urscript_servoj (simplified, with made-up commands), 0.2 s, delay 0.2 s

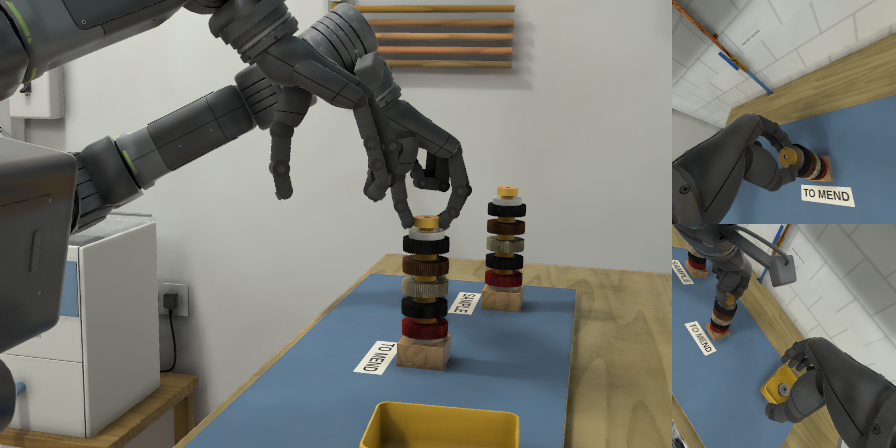R joints 135 35 -89 89 98 -79 35, 539 -102 1120, 0 0 -100, 92 40 0, 67, tips 15 5 124, 21 87 125, 4 88 125, -12 88 122, -27 90 109. L joints 130 24 -95 84 79 -94 80, 593 119 1057, 0 0 -100, -91 -41 0, 26, tips 15 -25 124, 24 -66 125, 6 -66 125, -10 -41 66, -22 -39 59. Torso joints 173. Camera 766 -897 1233, -26 95 -18, 96 27 1
right: servoj([2.3564, 0.6032, -1.5582, 1.5606, 1.7080, -1.3870, 0.6097])
right: rq_move(77)
right: set_thumb([0.015, 0.005, 0.124])
right: set_index([0.021, 0.087, 0.125])
right: set_middle([0.004, 0.088, 0.125])
right: set_ring([-0.012, 0.088, 0.122])
right: set_little([-0.027, 0.090, 0.109])
left: servoj([2.2652, 0.4264, -1.6615, 1.4698, 1.3784, -1.6491, 1.3982])
left: rq_move(187)
left: set_thumb([0.015, -0.025, 0.124])
left: set_index([0.024, -0.066, 0.125])
left: set_middle([0.006, -0.066, 0.125])
left: set_ring([-0.010, -0.041, 0.066])
left: set_little([-0.022, -0.039, 0.059])
set_torso([0.173])

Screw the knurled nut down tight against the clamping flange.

right: rq_move(78)
right: set_index([0.021, 0.088, 0.125])
left: servoj([2.2408, 0.4884, -1.6187, 1.5087, 1.3831, -1.5571, 1.2090])
left: rq_move(237)
left: set_thumb([0.018, -0.051, 0.117])
left: set_index([0.022, -0.054, 0.121])
left: set_middle([0.005, -0.055, 0.121])
left: set_ring([-0.010, -0.041, 0.063])
left: set_little([-0.021, -0.040, 0.057])
